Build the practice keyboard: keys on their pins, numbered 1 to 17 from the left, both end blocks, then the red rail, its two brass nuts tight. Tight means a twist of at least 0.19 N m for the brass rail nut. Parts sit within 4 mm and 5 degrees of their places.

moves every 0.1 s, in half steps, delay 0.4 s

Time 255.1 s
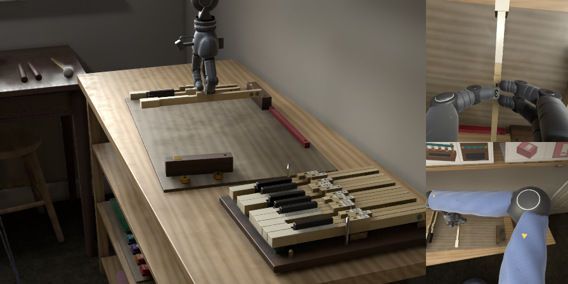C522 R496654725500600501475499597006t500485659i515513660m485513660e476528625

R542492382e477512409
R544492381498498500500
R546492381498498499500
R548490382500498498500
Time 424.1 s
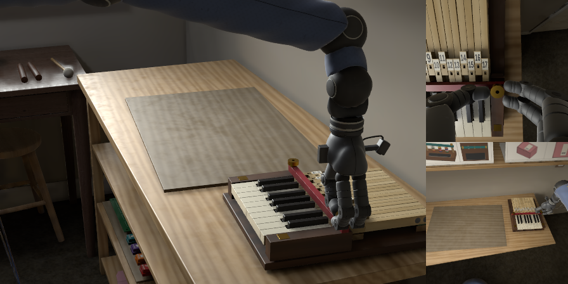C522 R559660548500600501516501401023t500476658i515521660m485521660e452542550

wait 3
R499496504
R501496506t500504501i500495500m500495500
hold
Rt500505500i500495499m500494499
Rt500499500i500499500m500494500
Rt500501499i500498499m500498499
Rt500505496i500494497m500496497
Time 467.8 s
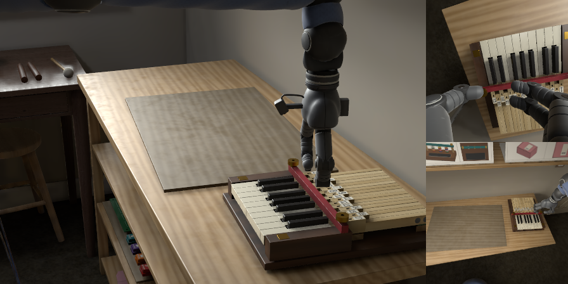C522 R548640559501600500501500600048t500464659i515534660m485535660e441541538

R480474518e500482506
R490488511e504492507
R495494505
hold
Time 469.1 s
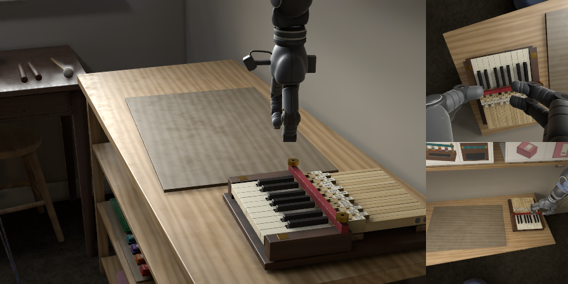C522 R535625572499600500501500600048t500464659i515534660m485535660e434527534

hold
hold
hold
hold
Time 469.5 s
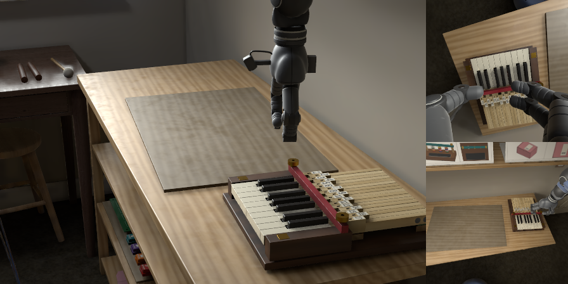C522 R535625572499600500501500600048t500464659i515534660m485535660e434527534

hold
hold
hold
hold
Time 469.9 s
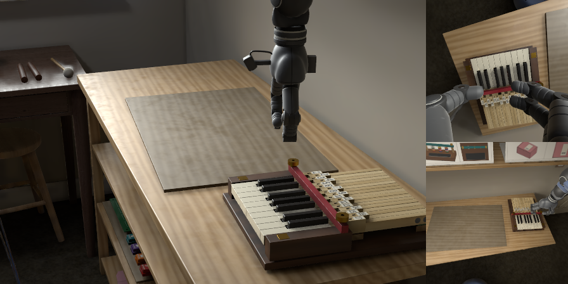C522 R535625572499600500501500600048t500464659i515534660m485535660e434527534

done
